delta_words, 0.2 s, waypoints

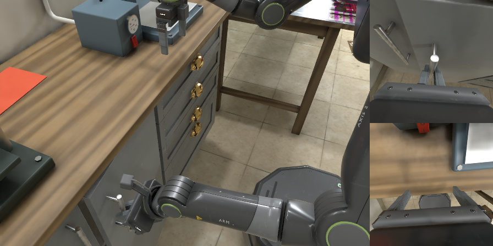R -40 443 802, 0 100 0, 42 0 91, 110. L -161 654 347, -67 71 22, 31 0 95, 12. Camera 1344, -1 71 71, 100 2 0

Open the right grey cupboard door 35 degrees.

R right 1 tipaway 0 L right 40 ccw 7 close 11
